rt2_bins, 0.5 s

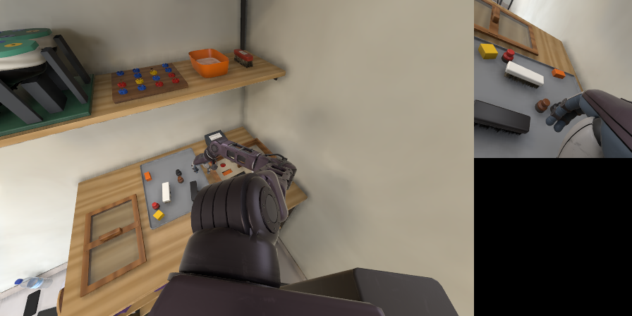R 281 -516 133, 1 1 -100, 100 -6 1, 44, tips 12 11 105, 20 67 106, 6 68 105, -8 34 56, -18 33 50. Base. Head -83 49. Camera 58 -82 754, 8 -65 -75, -99 -12 0

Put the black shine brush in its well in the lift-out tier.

0 148 151 119 126 130 198 114 128 128 128 128 128 128 128 128 128 128 128 128 128 128 128 128 128 128 128 128
